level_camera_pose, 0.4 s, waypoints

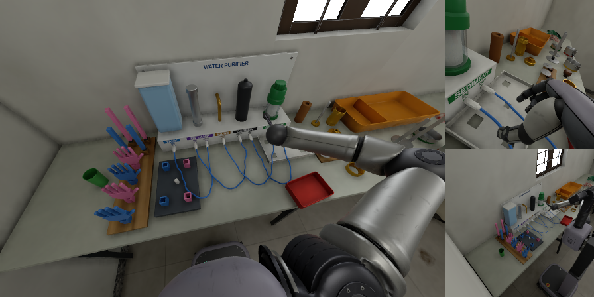R 249 503 439, -10 87 49, 98 0 20, 32, tips 13 9 105, 13 70 106, 6 37 62, -8 34 56. Base. Head -11 53. Camera 624, 0 80 60, 100 0 0
R562626360490587549598500520032t500500500i500500500m500500500r500500500 B500500500 E500500

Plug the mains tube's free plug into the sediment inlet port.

R562624356490587548598501519032
